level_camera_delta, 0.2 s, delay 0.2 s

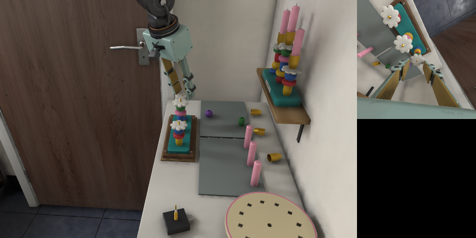R 13 449 884, 23 94 25, -74 0 67, 50. Base. Camera 599, 0 54 84, 100 1 0

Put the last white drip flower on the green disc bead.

R500507500500500500494 B500500500
